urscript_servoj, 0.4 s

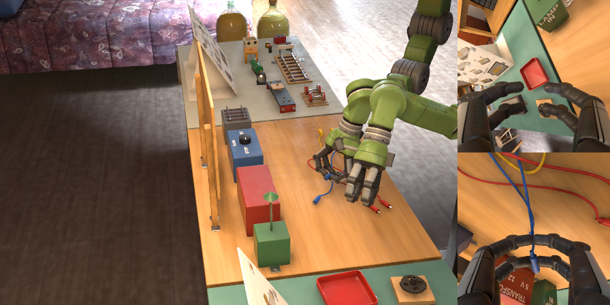R joints -45 0 34 74 131 114 52, 461 109 67, 31 3 -95, -65 73 -19, 0, tips 18 -7 131, 18 6 131, -18 11 129, -18 -11 129. L joints 12 -33 59 91 10 -105 74, 475 381 171, 38 48 -79, -41 -68 -61, 28, tips 18 22 131, 18 -22 131, -18 -22 131, -18 22 131. Torso joints 749. Base. Camera 853 1419 970, -7 -85 -51, -99 12 -5
servoj([-0.7772, -0.0079, 0.5963, 1.2923, 2.2899, 1.9885, 0.9058]) # right
rq_move(255) # right
set_thumb([0.018, -0.007, 0.131]) # right
set_index([0.018, 0.006, 0.131]) # right
set_middle([-0.018, 0.011, 0.129]) # right
set_ring([-0.018, -0.011, 0.129]) # right
servoj([0.2022, -0.5703, 1.0375, 1.5877, 0.1741, -1.8405, 1.2926]) # left
rq_move(198) # left
set_thumb([0.018, 0.022, 0.131]) # left
set_index([0.018, -0.022, 0.131]) # left
set_middle([-0.018, -0.022, 0.131]) # left
set_ring([-0.018, 0.022, 0.131]) # left
set_torso([0.749])
set_base([0.000, 0.000, 0.0000])

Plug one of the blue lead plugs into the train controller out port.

servoj([-0.7337, -0.2114, 0.5330, 1.5846, 2.2699, 1.6594, 1.3216]) # right
set_thumb([0.018, 0.010, 0.117]) # right
set_index([0.018, -0.020, 0.110]) # right
set_middle([-0.018, -0.013, 0.112]) # right
set_ring([-0.018, 0.013, 0.112]) # right
servoj([0.2019, -0.5682, 1.0366, 1.5855, 0.1731, -1.8396, 1.2926]) # left
set_thumb([0.018, 0.023, 0.131]) # left
set_index([0.018, -0.023, 0.131]) # left
set_middle([-0.018, -0.023, 0.131]) # left
set_ring([-0.018, 0.023, 0.131]) # left
set_base([0.000, 0.000, 0.0001])
